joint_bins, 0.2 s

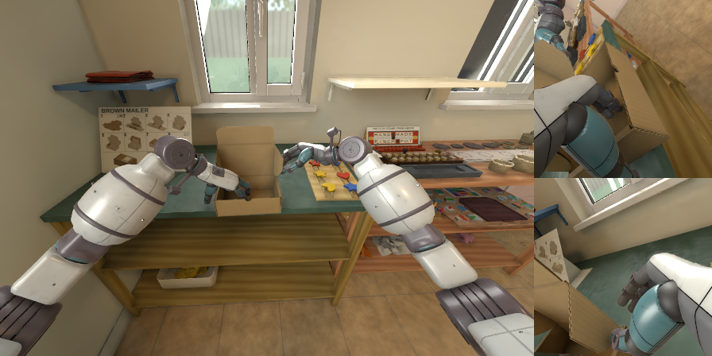R joints 81 32 -25 93 74 -62 44, 872 -98 111, -6 84 -54, 100 7 0, 39, tips 21 30 153, 30 89 155, 6 89 155. L joints 85 34 -36 103 68 -81 -45, 796 111 24, 35 7 -94, -11 99 3, 117, tips 21 10 153, 30 -128 154, 6 -126 154. Torso joints 274. Base. Head -3 33. Camera 265 -6 445, 84 -4 -53, -5 -100 0

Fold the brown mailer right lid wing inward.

126 126 125 138 112 132 145 100 128 126 129 128 128 128 128 128 128 128 128 128 128 128 128 128 219 128 128 128 128 129 128 128 128 128 128 128 128 128 128 128
